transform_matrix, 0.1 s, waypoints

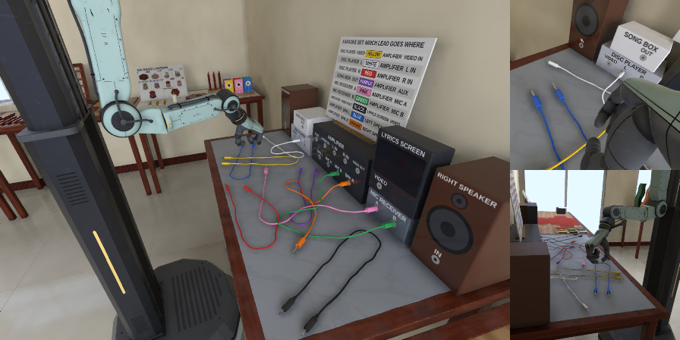R 451 153 873, -12 28 -95, 99 14 -9, 9, tips 22 36 129, 23 76 130, 8 53 90, -13 48 80. Base. Camera 135 -816 1310, 29 82 -49, 93 -37 -6
matrix: -0.110 0.986 -0.122 0.451 0.950 0.141 0.279 0.153 0.293 -0.085 -0.952 0.873; gripper: 0.009; thumb: 0.022 0.036 0.129; index: 0.023 0.076 0.130; middle: 0.008 0.053 0.090; ring: -0.013 0.048 0.080
base: 0.000 0.000 0.000

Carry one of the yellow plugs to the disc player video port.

matrix: -0.504 0.838 -0.208 0.422 0.812 0.542 0.217 0.145 0.295 -0.059 -0.954 0.872; gripper: 0.010; thumb: 0.022 0.036 0.128; index: 0.024 0.077 0.130; ring: -0.013 0.049 0.080
base: -0.001 0.000 0.000
